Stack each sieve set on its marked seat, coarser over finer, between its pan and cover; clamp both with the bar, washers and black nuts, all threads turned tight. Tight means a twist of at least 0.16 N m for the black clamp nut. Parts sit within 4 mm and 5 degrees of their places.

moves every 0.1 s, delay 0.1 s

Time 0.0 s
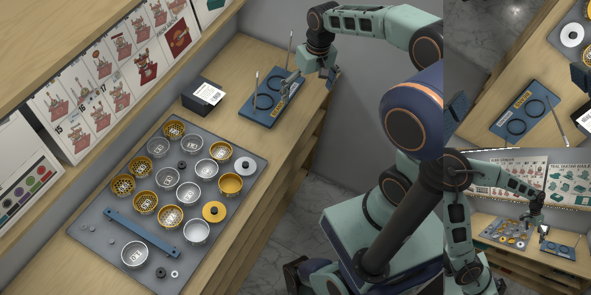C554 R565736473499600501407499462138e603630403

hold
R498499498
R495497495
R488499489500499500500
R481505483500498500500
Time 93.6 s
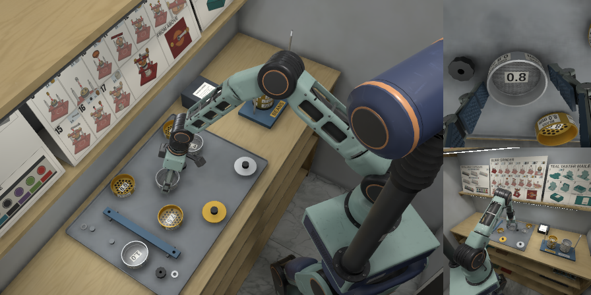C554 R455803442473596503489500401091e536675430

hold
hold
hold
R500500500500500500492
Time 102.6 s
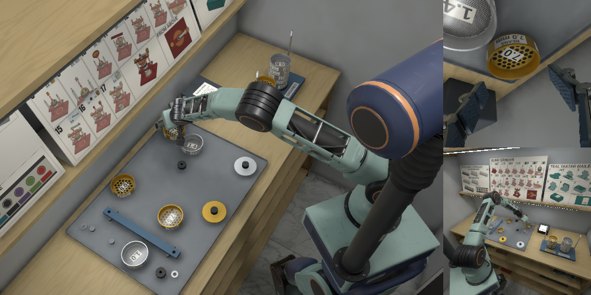C554 R457794494477582553408499461091e523682412

hold
R501506499
R501513498
R500517498
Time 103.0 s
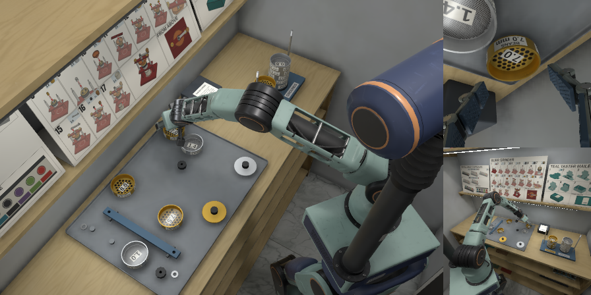C554 R457796494477582553408499461091e523682412

R500517498
R501514499
R500510500
R500505501
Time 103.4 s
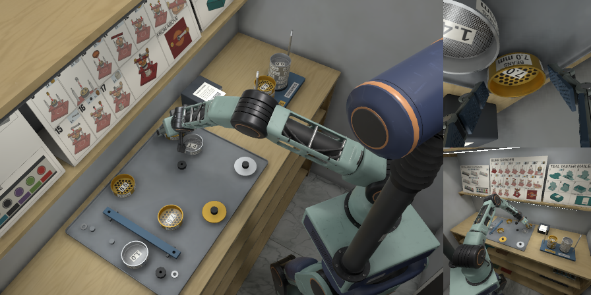C554 R457803493477582553408499461091e521687411

hold
R500500500
R500500500500500500482
hold
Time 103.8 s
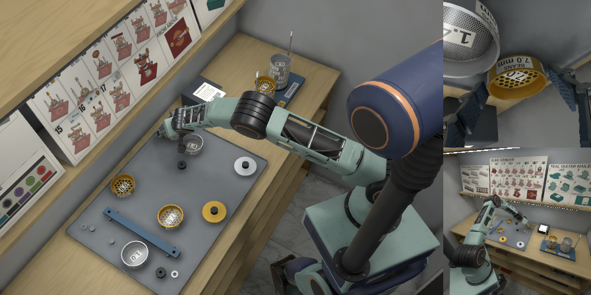C554 R457804493477582553408499461091e520688411

hold
hold
hold
R500500500500500500493
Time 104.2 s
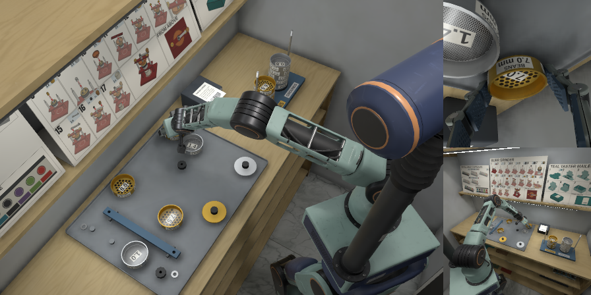C554 R457804493477582553408499461078e520688411

hold
R500500500500500500504
hold
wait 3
R500493500
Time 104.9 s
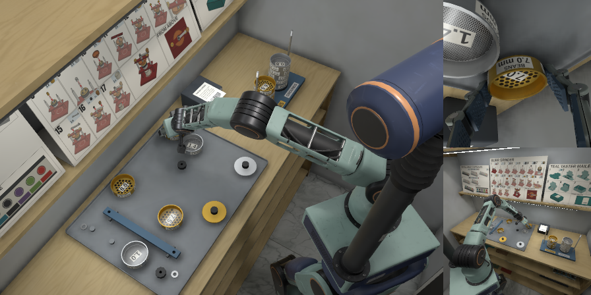C554 R457804493477582553408499461078e520688411

R500485500
R502476500
R505470500499499500500
R510463500499496500500
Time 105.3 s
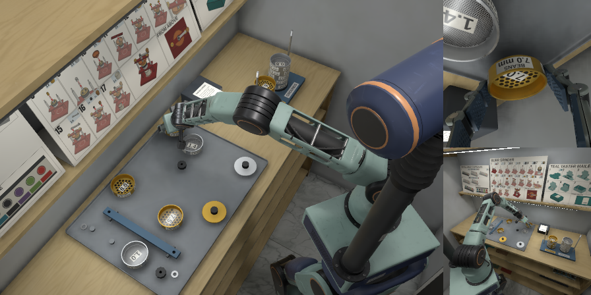C554 R457796493477582553408499461078e522684411

R518458500499494499500
R527459500498492499500
R535463500496491498500
R543469500494490497500
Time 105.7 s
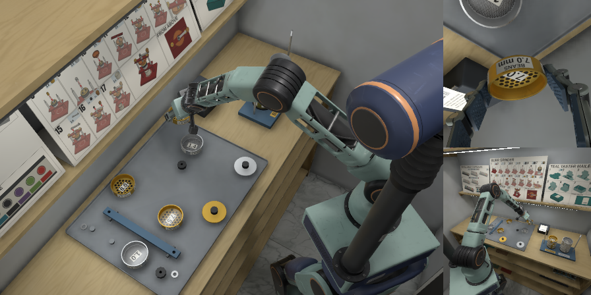C554 R467779493472583549412499452078e533666414

R546474500493489496500
R549480500493488495500
R551484499492487494500e562479533
R552487499492486494500
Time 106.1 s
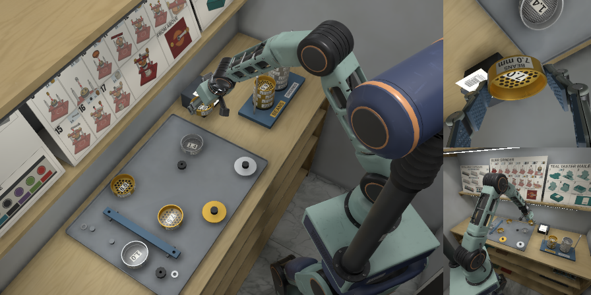C554 R487768493470588536422500437078e556650425

R553490500493486495500
R553493500495486497500
R553494500497486498500
R554495501499486500500
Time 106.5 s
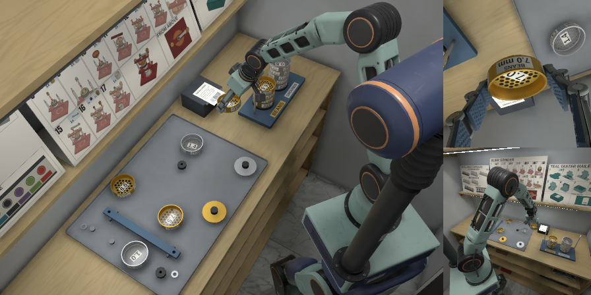C554 R510764493470592524437499423078e581644434

R554496502501486502500
R553496504502487504500e555498500
R552495506503487506500e556501498
R551495510503487508500e558506499
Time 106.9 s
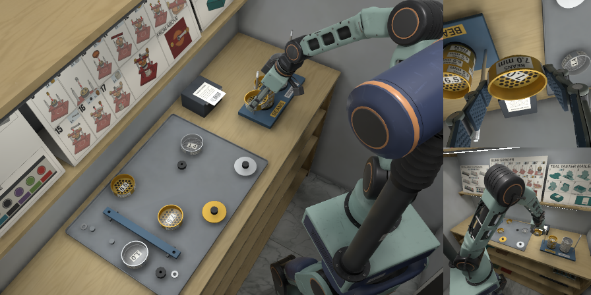C554 R533762495463591519454500411078e604642435

R550496515503487509500e562515502
R540496527503487508500e558526511
R526496537503489507500e545533519
R504499543502490505500e521534529
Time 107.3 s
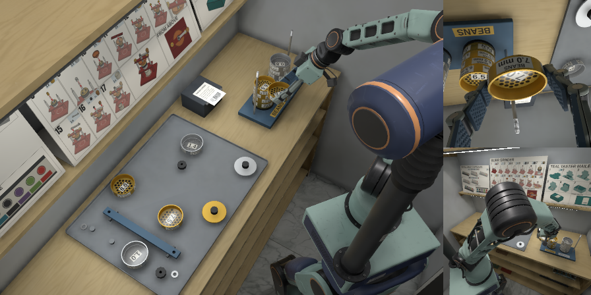C554 R552760504449585514472499404078e629648436

R485502543501491504500e500533535
R477505539501492502500
R478507533502494501500
R484510525502497501500
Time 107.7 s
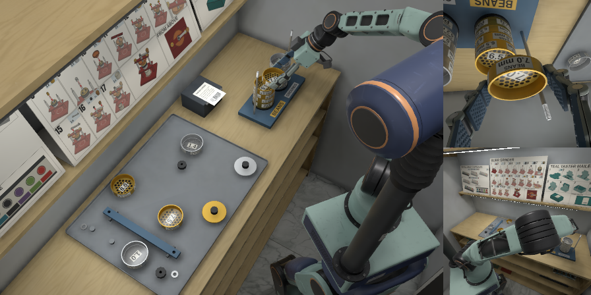C554 R546761521443582507486498401078e632663451

R487513518501498501500
R492513511
R497511505
R499505502
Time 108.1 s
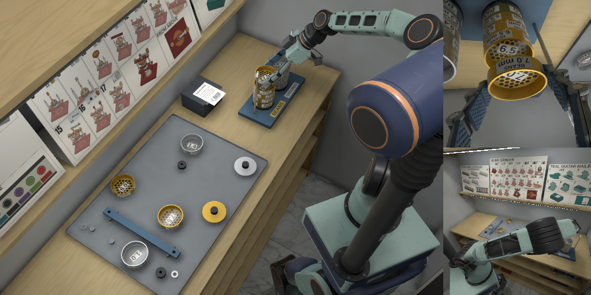C554 R542767528442581506488499401078e628672459

hold
R500500500
hold
hold
R500504501
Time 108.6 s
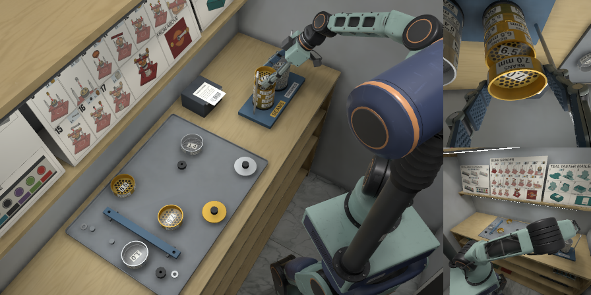C554 R541767529442581507488500401078e628673459

R500509501500500499500
R501513501501500499500
R500513501
R500510500
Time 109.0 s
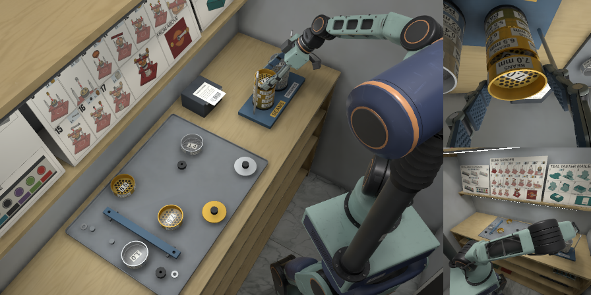C554 R542772529442581507488500401078e627674461

R500507500
R500504500
R500502500500500500512
hold
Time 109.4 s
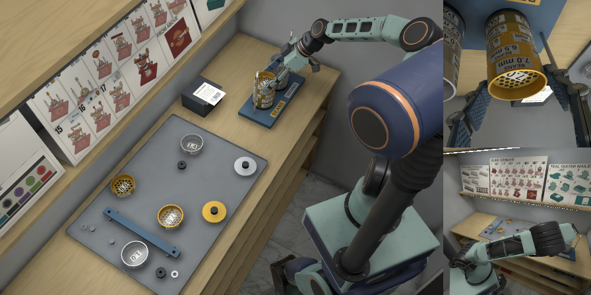C554 R542774529442581508488501401078e627676462

hold
hold
hold
hold
R500492500
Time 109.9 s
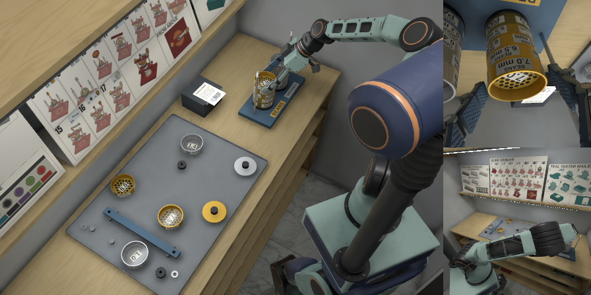C554 R542775529442581507488501401091e627676462

R500483499
R503475496
R507472490
R516477476500499499500
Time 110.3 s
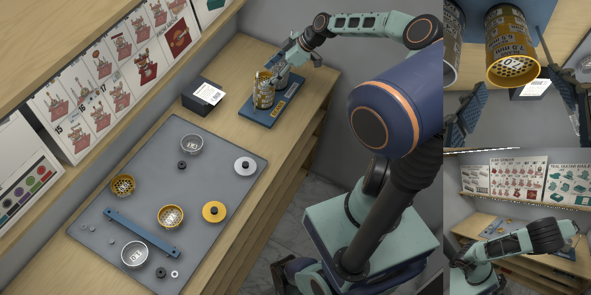C554 R542767528442581508488501401091e628672459

R522485462500498498500
R516495453499497498500
R504502449499496498500
R489507449499496497500
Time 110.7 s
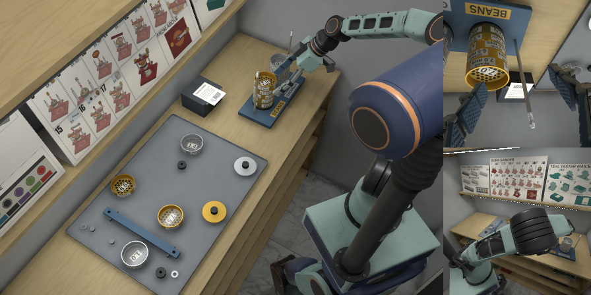C554 R550762511445583506491501400091e634661448

R478508450499495497500
R471508453499495496500
R469509455499495496500
R467509455500495496500
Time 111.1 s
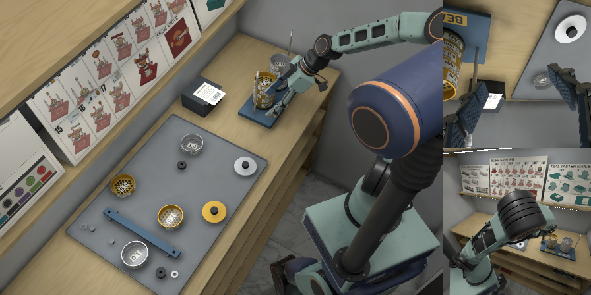C554 R540765490449586502497501400091e629652442

R467509456500495496500
R466509457499495496500
R465509458499495496500
R464509459500495496500
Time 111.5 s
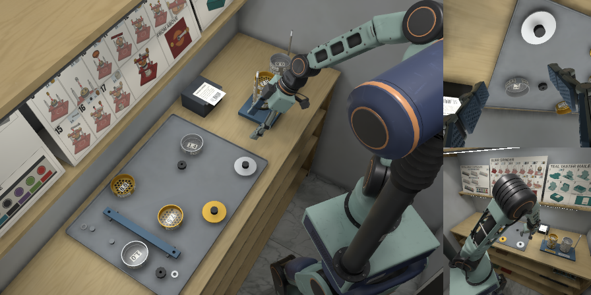C554 R525770470454589499505501400091e614647440

R464509459500495496500
R463509459500495496500
R463509460501494495500
R463509460501494495500
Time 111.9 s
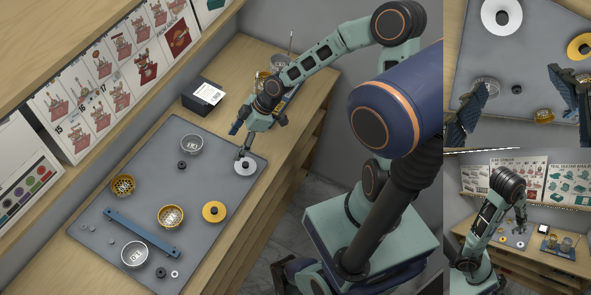C554 R509774452460591496512501401091e595644438

R463509460501495496500
R462509460501495496500
R462510460501494496500
R462510460501494496500
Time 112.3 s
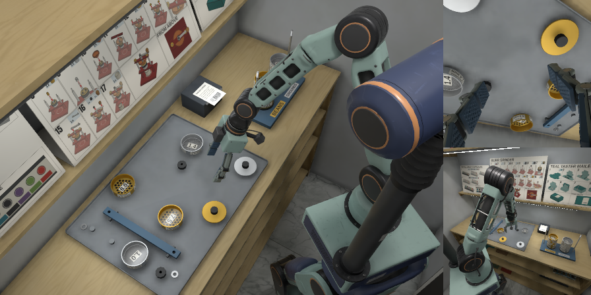C554 R493778435467594494520501402091e574644431

R461509460501495496500
R462509461501495496500
R462510460501495496500
R462510461501496497500
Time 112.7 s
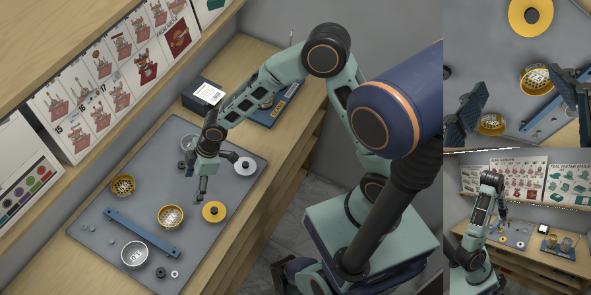C554 R477782417473596493528500404091e556649422

R461510461501496497500
R462511461502495497500
R462511461502495498500
R462511461501496498500
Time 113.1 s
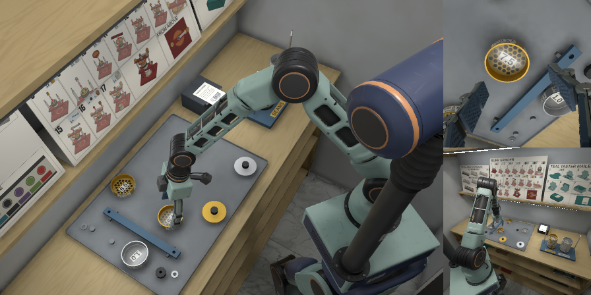C554 R460787400479598493535500406091e540657412

R464511463501497498500
R467511466501497498500
R471510469501498499500
R476509475501499500500
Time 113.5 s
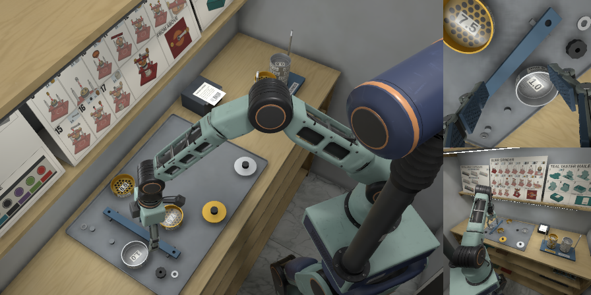C554 R445791384484598493539500408091e527670402

R480508480500499500500
R486507486
R490507491
R495504495
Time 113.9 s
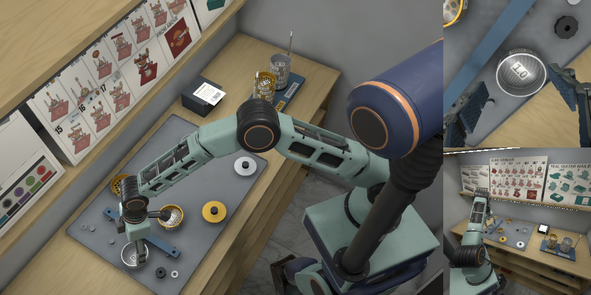C554 R437795376485599493540500408091e521679396

hold
hold
hold
R500505499
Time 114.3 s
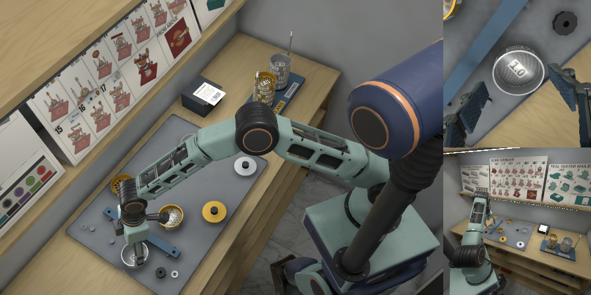C554 R436795375484599493540500408091e520680395

R500511498
R499515498499500501500
R499514499
R500511500
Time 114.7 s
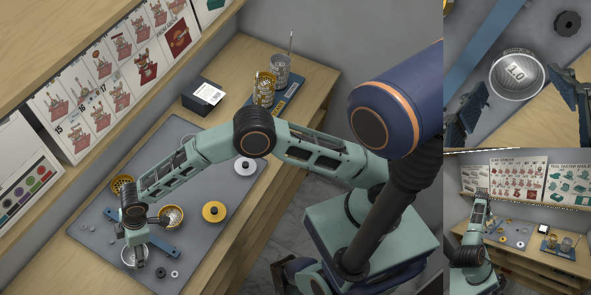C554 R436800374483598493540500408091e519682395

R500508499
R500505500
hold
R500501500
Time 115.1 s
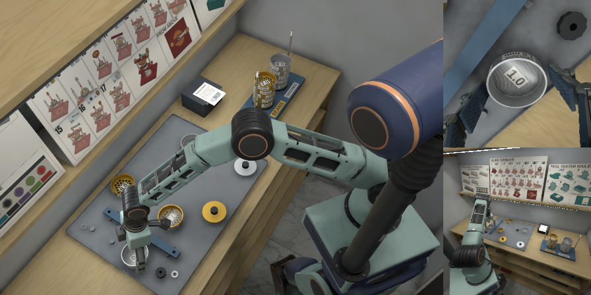C554 R436803374483598492540500408091e518685395

R500500500500500500482
R500500500
hold
hold
hold
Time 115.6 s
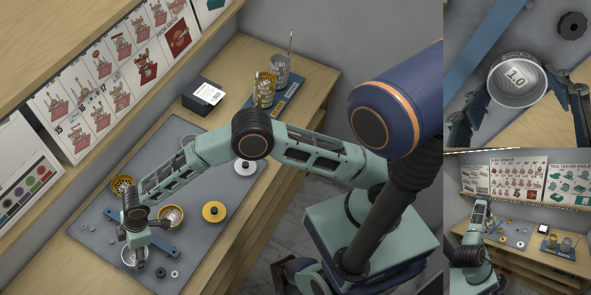C554 R436803374483598492540500408079e518685395

hold
R500500500500500500492
hold
hold
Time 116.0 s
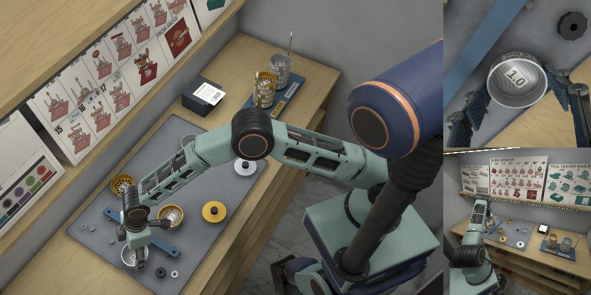C554 R436803374483598492540500408079e518685395

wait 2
R500493500
R500485500
R501475501
R502467503500501500500
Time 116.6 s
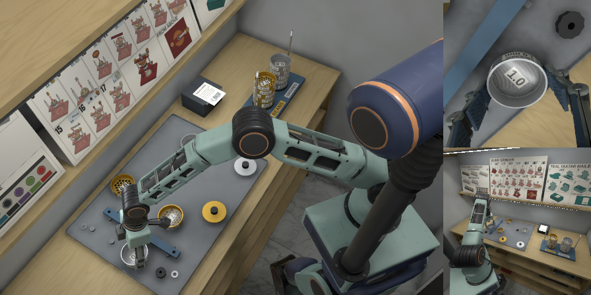C554 R436800374483598493540500408079e519683395

R504458507500503500500
R508454512500506499500
R513452518500508499500
R516455524500509499500
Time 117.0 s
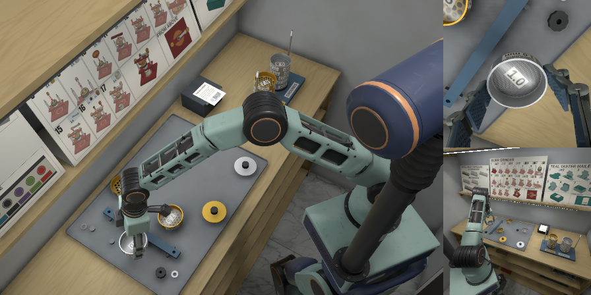C554 R438783377483598493535500406079e525671396

R520458529500509500500
R522462534500509500500
R525467536499510499500
R526471538500511499500
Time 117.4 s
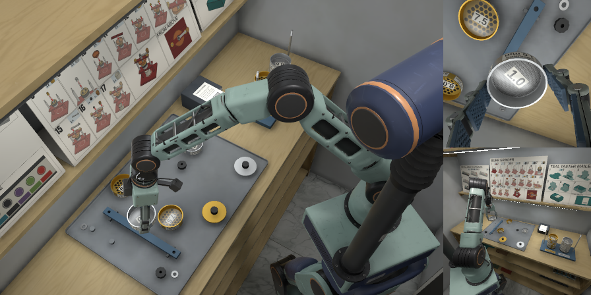C554 R447765390481598496522500402079e537656400

R527474540500511499500
R528476541500511499500
R529480543500512499500
R530482544500512499500
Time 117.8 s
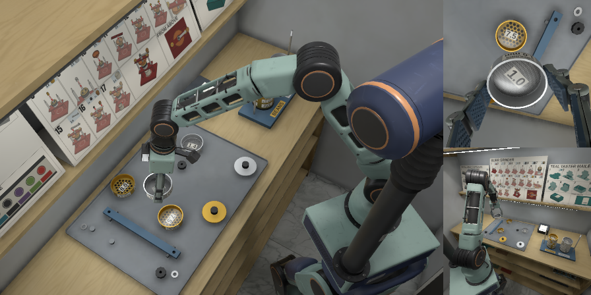C554 R458753407481598498506499400079e550646405

R530484544500512499500
R530486544500512500500
R530488544500513500500
R531488545500513499500
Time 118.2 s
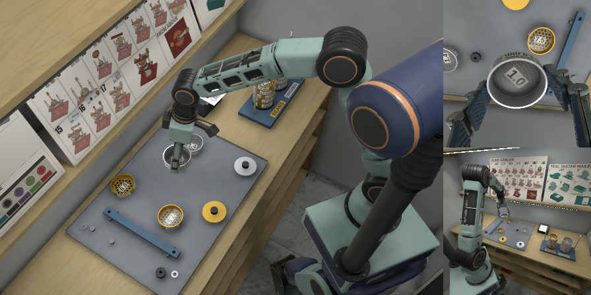C554 R471746426482598501487499401079e561640407

R531490545500513499500
R531491546501514500500
R531493545501514500500
R531493545500513499500
